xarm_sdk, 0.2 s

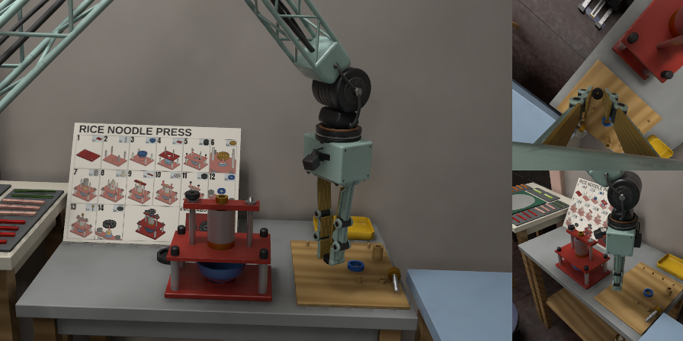R 851 82 861, 1 0 -100, -16 99 0, 26. Camera 194 -965 1406, 40 87 -30, 91 -41 3
arm.set_servo_cartesian([851.5, 81.6, 860.9, -179.7, 0.5, -170.9])
arm.set_gripper_position(128)

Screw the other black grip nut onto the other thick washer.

arm.set_servo_cartesian([838.8, 89.5, 876.7, -179.9, 0.0, -156.3])
arm.set_gripper_position(80)
